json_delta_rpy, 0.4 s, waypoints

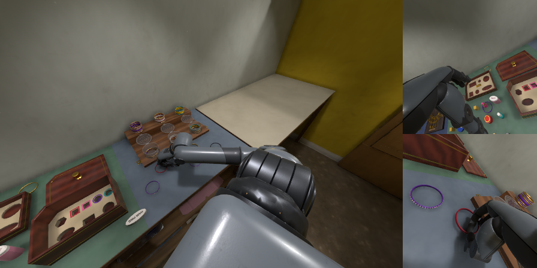R 490 -294 7, 0 0 -100, 92 39 0, 0, tips 17 38 107, 24 52 108, 6 44 65, -13 41 58. L 537 273 383, 0 0 -100, -100 0 0, 96, tips 17 13 122, 29 -106 123, 6 -107 125, -18 -107 121. Base. Head -54 43. Camera 99 -67 630, 43 -59 -68, -81 -59 0

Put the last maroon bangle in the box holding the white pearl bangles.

{"right": {"position": {"x": 27.2, "y": -54.4, "z": 60.0}, "rotation": {"roll": -5.4, "pitch": 4.6, "yaw": 0.6}, "thumb": {"thumb_x": 0.9, "thumb_y": 4.8, "thumb_z": -1.8}, "index": {"index_x": 0.0, "index_y": -4.9, "index_z": -2.0}, "middle": {"middle_x": 0.0, "middle_y": 1.0, "middle_z": -1.7}, "ring": {"ring_x": -0.1, "ring_y": 1.7, "ring_z": -1.6}}, "left": {"position": {"x": -0.3, "y": -0.3, "z": -0.7}}, "base": {"forward": 0.4, "left": 0.0, "turn_left": 0.0}}
